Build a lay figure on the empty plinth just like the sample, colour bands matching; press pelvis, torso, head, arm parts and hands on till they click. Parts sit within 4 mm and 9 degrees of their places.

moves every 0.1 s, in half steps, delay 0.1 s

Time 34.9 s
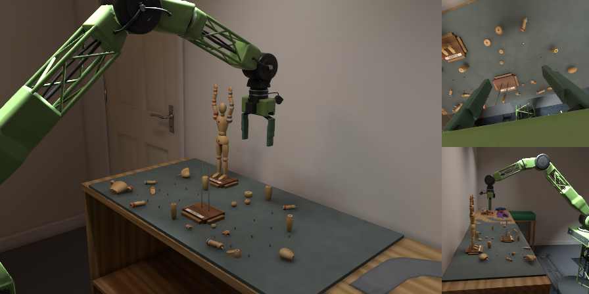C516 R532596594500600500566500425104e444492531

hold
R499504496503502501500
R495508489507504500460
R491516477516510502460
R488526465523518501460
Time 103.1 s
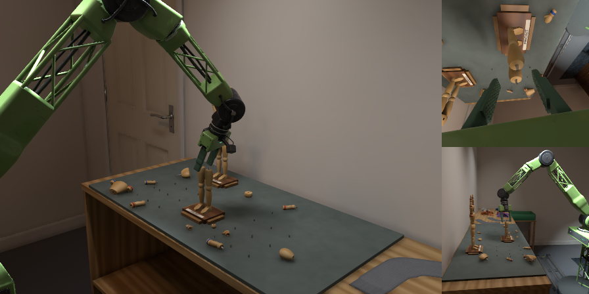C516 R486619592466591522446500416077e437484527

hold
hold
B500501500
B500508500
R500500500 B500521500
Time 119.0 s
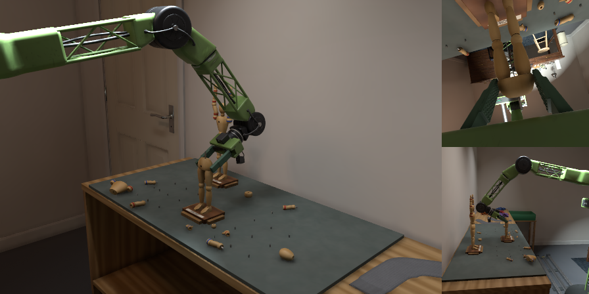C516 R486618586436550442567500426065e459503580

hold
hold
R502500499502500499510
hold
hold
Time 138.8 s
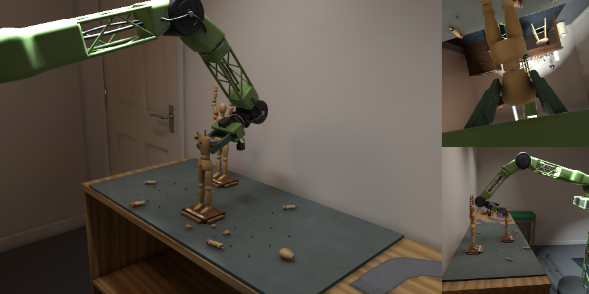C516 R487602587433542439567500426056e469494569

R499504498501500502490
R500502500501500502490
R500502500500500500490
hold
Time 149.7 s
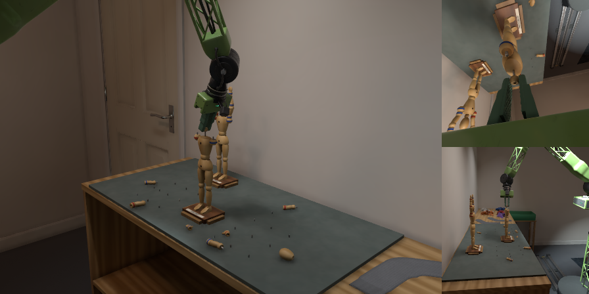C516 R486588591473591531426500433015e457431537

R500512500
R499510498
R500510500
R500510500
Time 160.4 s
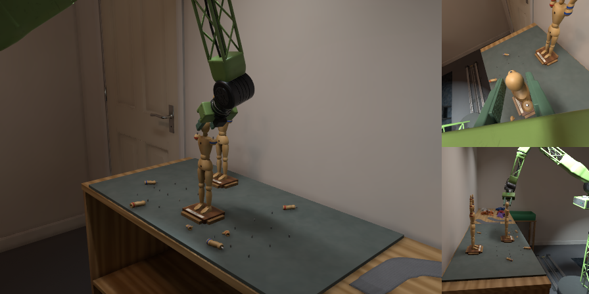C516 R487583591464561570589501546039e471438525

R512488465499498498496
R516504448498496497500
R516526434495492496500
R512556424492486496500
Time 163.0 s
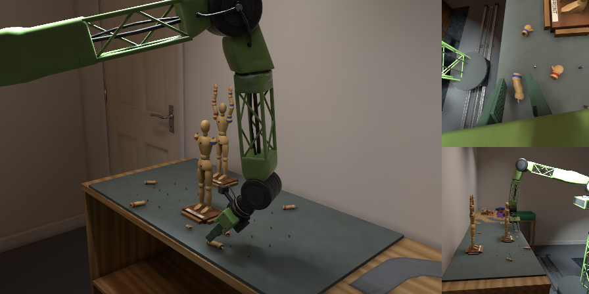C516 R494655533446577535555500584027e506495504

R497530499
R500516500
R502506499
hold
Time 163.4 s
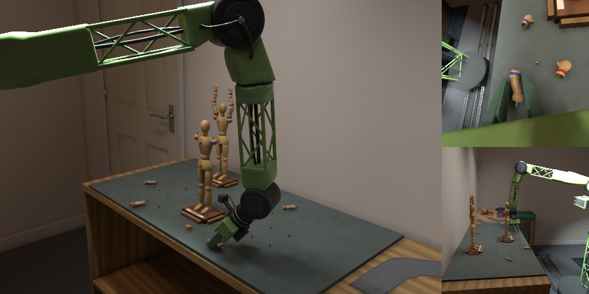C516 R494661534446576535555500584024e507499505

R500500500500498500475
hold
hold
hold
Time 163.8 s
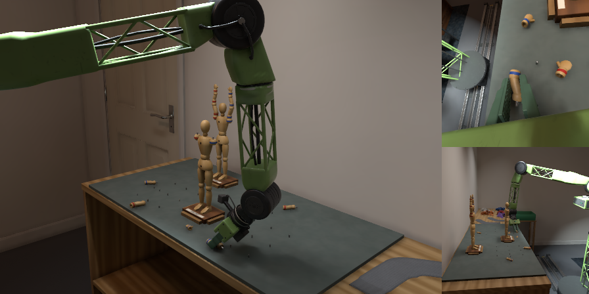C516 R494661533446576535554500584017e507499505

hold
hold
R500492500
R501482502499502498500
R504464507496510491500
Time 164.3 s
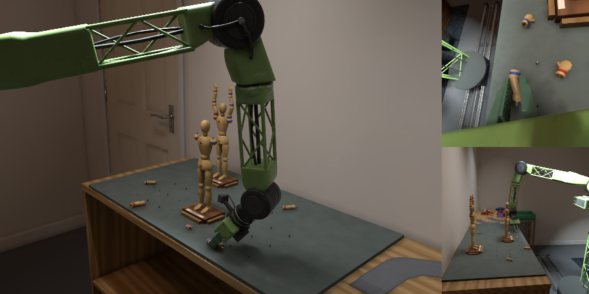C516 R494660533446577535554500584016e506497505

R508448512490520482500
R515432519484530472500
R522424521475536464500
R520424518470536463500
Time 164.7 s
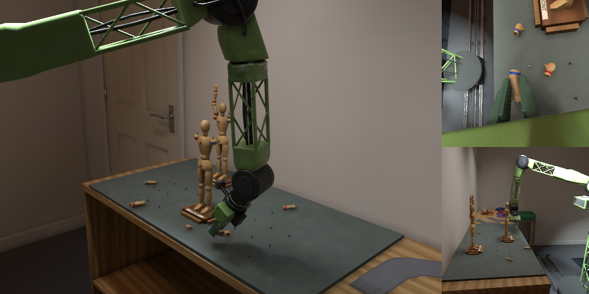C516 R497648537465587535568498573016e498475509

R517430515466534465500
R516434513466532465500
R515436514466528468500
R511438512466526472500
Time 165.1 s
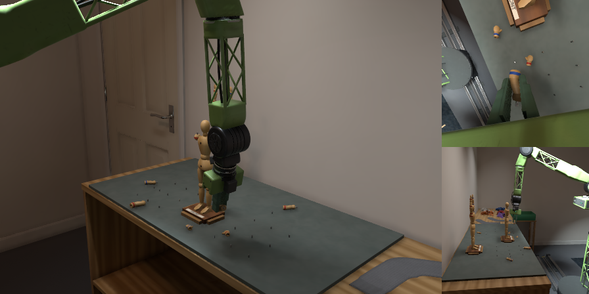C516 R500633540497598518583493555016e483454522

R512438514468526474500
R512440514467526476500
R508440516467526479500
R508438519468528481500
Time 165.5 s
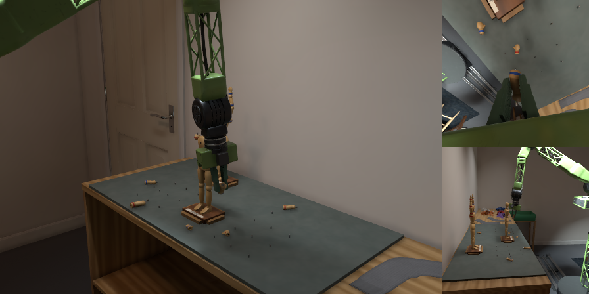C516 R503619542516599494590488541016e469443534

R505438521469528483500
R505438521471532486500
R501436526472538490500
R497434531473542492500
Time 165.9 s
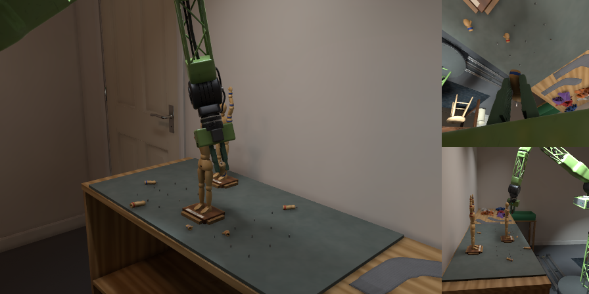C516 R504605546522592468596485522016e458438544

R493432536474546498500
R489434541480550506500
R484436547483552511500
R482440556487556521500
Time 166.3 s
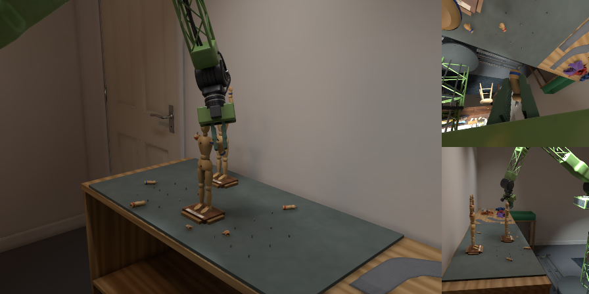C516 R501591554506585448599487490016e453437549

R478442568493558532500
R477456573498558543500
R475476577502556552500
R481500571505550557500
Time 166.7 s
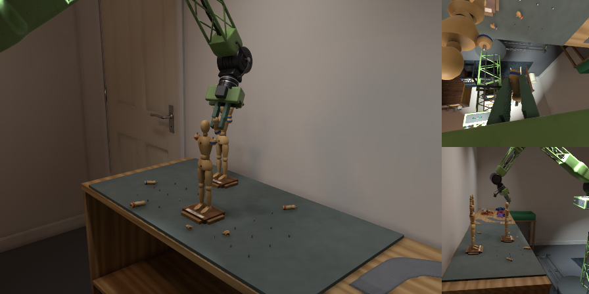C516 R495579568464578450586508450016e460447550

R488520557507540553500
R494526533507528539500
R496524515504516524500
R499518506502508511500
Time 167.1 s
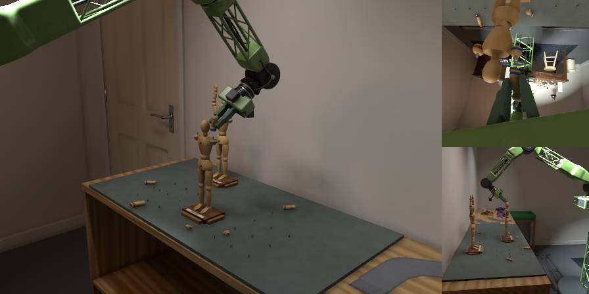C516 R492582579429562466564536432016e471464550

hold
hold
R500502500500500500500
hold
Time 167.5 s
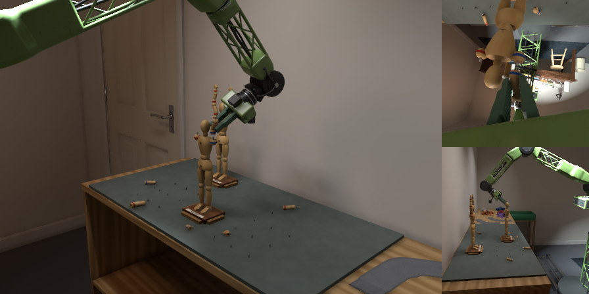C516 R492583579427560468561538431016e472465550

R502504499
R502506499
R502510499499500498500
R501512502
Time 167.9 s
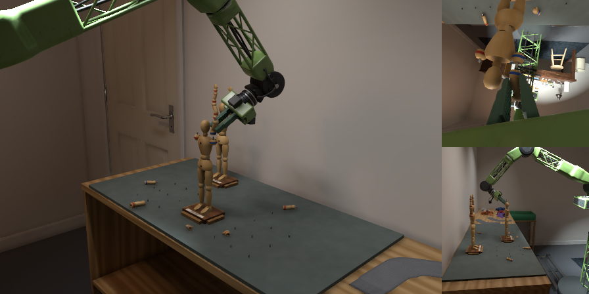C516 R493585579427560468561538431016e472466550

R500510500
R500510500
R502510499
R500512500
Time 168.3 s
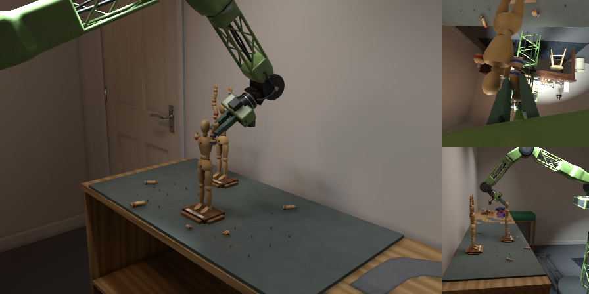C516 R493587579427560468561538431016e473468550

R500512500
R500512500
R500512500
R500500500
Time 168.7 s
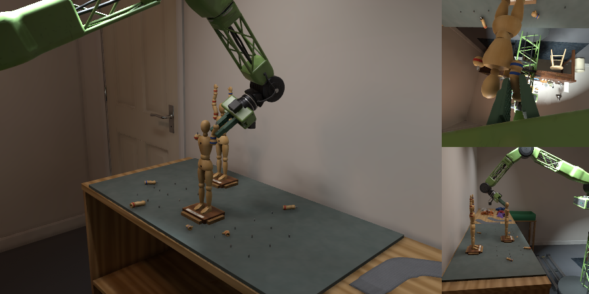C516 R493588579427560468561538431016e473469551

hold
hold
hold
hold
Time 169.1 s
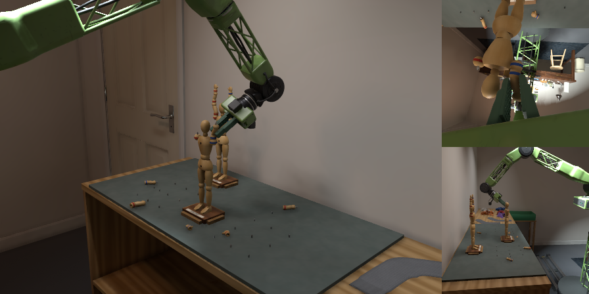C516 R493588579427560468562537431016e473468551

hold
R500502500
R500502500500500500510
R500502500500500500506
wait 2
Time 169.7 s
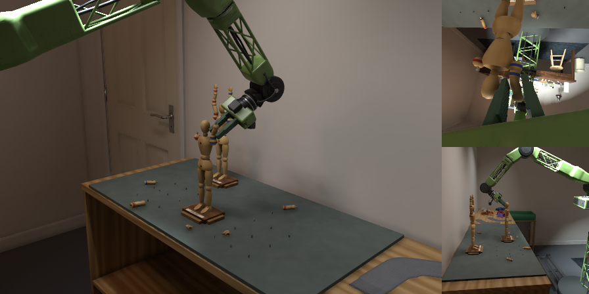C516 R493588579427560468561537431022e473468551

R500498500
R504496502
R511492505502500499500
R522482514502502496500
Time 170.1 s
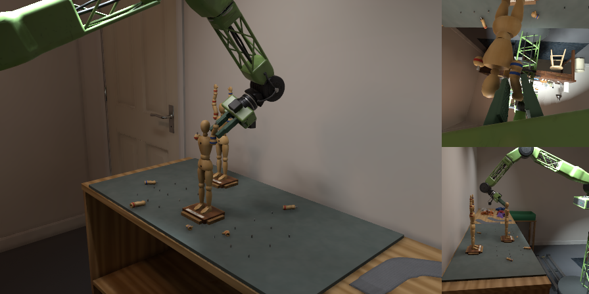C516 R494587580427561468562538431022e473468550

R530468523503506491500
R534454532507508486500
R529440536509512482513
R504440527506516481500
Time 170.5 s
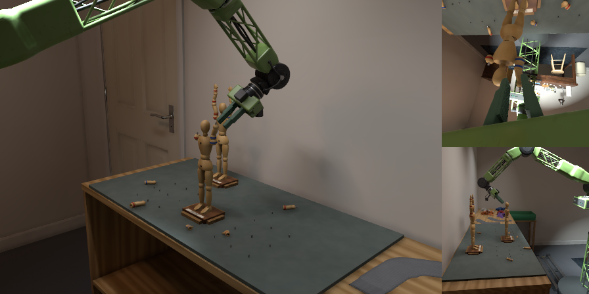C516 R500578586432569475561535429024e471462548

R475452510502520484500
R447476485497520492500
R428502465493520500500
R426522456491520504500
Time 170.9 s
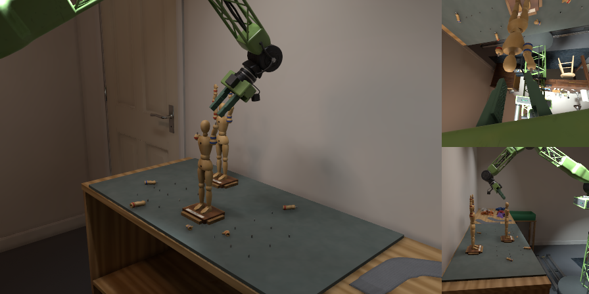C516 R490572584434573484552529420035e465447544

R436528456489518505500
R454526468491514504500
R472520480494508502500
R489510491
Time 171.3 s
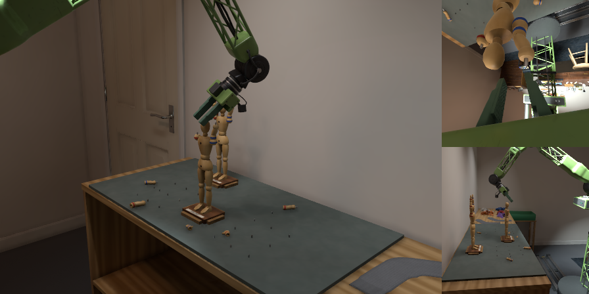C516 R480578577430571486542525413035e464444542

R498502497
hold
hold
B500500501
B500500510
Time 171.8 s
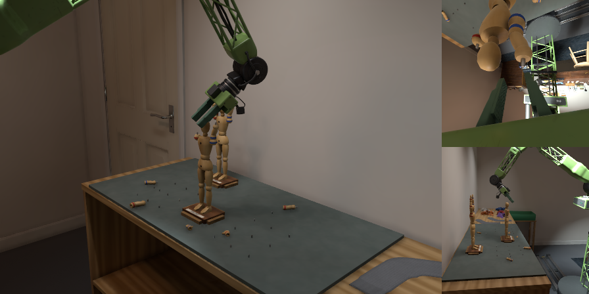C516 R479578576430570486542525413035e464444542

B500500526
R497500502 B500500544
B500500557
B500500562
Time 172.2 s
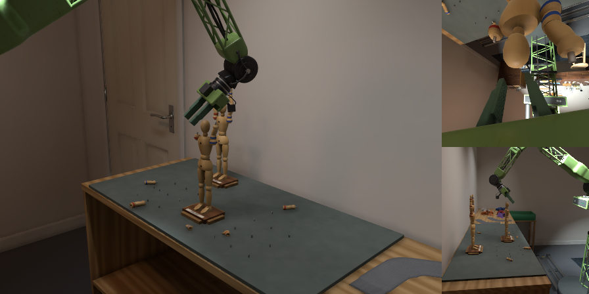C516 R467578590432570480550525417035e452444557

B500500559
B500500551
B500500537
B500500519
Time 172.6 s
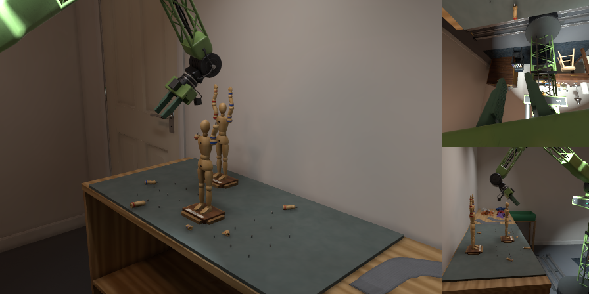C516 R441578610436570469564525427035e434444574

hold
hold
hold
hold
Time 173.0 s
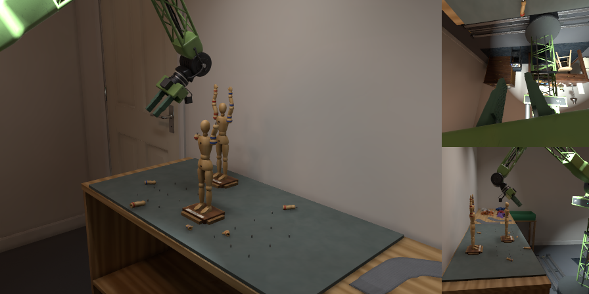C516 R439578612437570468565525428035e433444575

R500500500
hold
hold
R496514498497502499500
R494530495497504499500
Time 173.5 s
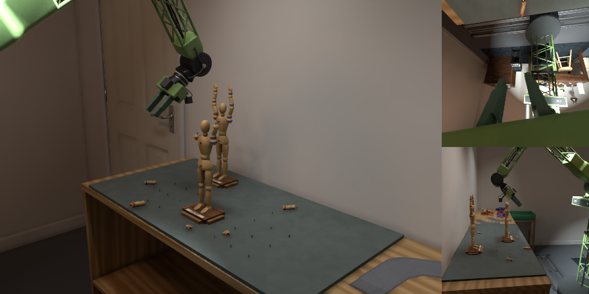C516 R438579612437570467564524427035e433445575

R487554492496506501500
R482576488491510501500
R478596486488512501500
R476612482487512499500
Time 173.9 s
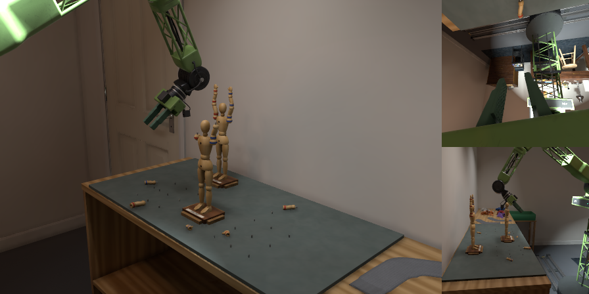C516 R435594610434568468559520422035e437455580

R472616480486514497500
R473618482486514497500
R476618482487514499500
R476618482486514497500
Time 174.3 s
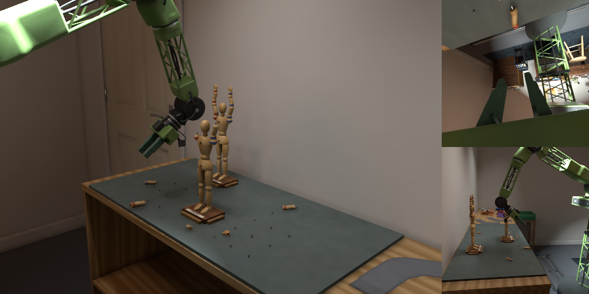C516 R429620605431565467551511415035e442474587

R476616482488514496500
R476612482489514495500
R481598486492510496500
R486576490495508496500
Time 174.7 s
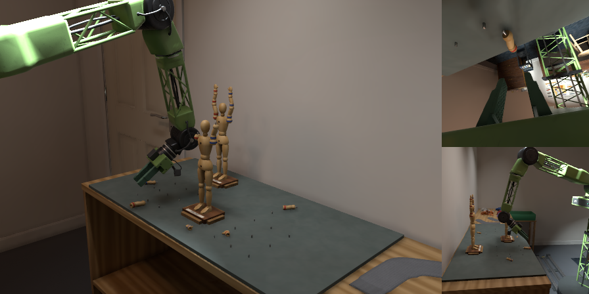C516 R424644602430564468543502410035e445494592

R491550494496506498500
R497528495
R499512498
R500504500501500497500
